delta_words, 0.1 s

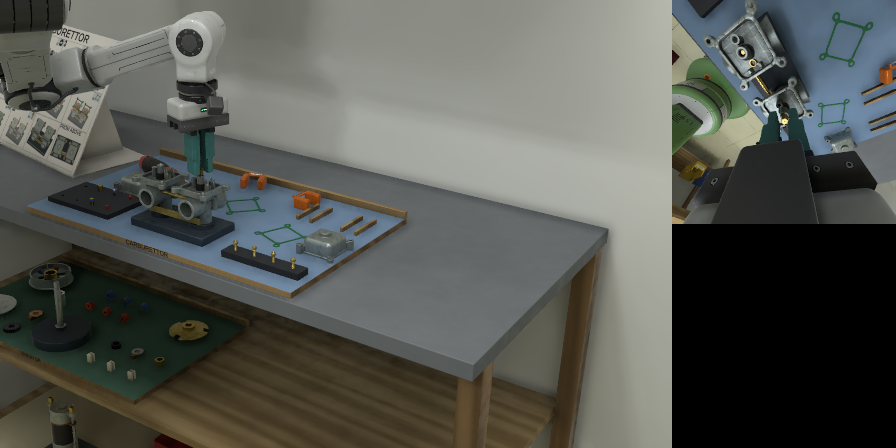R -225 562 1560, 0 100 0, 79 0 61, 15. Base. Camera 705, 1 39 92, 100 -2 0

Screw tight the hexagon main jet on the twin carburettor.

R right 0 ccw 7 close 9 B500500500
